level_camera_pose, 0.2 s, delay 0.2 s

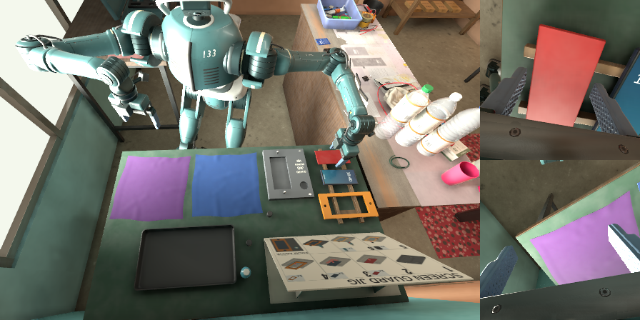R -327 619 498, 0 100 0, 97 0 -24, 110. L 433 773 463, 0 100 0, 6 0 -100, 77. Base. Camera 798, 3 87 49, 100 -4 0
R418655374500600500597500476110 L608693366500600500506500400077 B500500500

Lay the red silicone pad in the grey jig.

L608693366500600500506500400059
